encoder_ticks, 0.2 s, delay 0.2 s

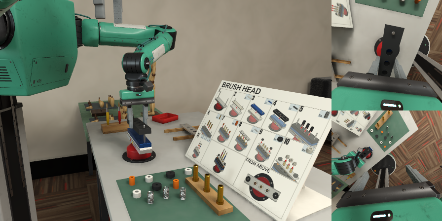R joints 98 38 -59 123 -63 115 -87, 395 -153 453, 0 0 -100, 0 -100 0, 110. L joints 87 27 -107 125 77 -77 39, 399 60 119, 1 0 -100, -87 -48 -1, 39. Torso joints 684. Base. Camera 632 -796 381, -15 96 -24, 99 15 -1
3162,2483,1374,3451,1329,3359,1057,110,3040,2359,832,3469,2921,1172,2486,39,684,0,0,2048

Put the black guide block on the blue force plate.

3163,2483,1374,3451,1329,3359,1057,110,3009,2357,811,3453,2881,1190,2485,30,684,0,0,2048
